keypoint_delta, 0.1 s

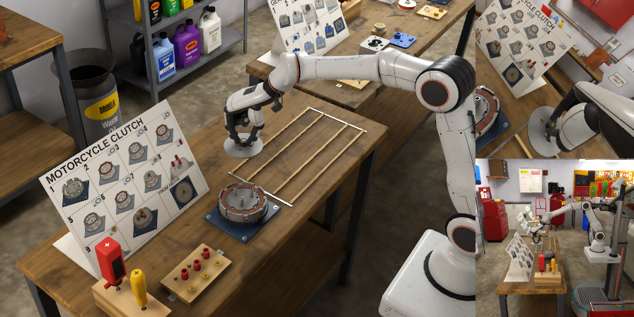R 18 993 1262, -1 100 1, -95 -1 31, 7, tips 22 44 176, 22 82 178, 10 64 90, -14 60 80, -31 59 73. Base. Camera 1108, 0 65 76, 100 0 0

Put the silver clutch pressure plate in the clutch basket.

R499489450495501501508501494t502518495i503483494m500499500r500500500l501500500 B500500500
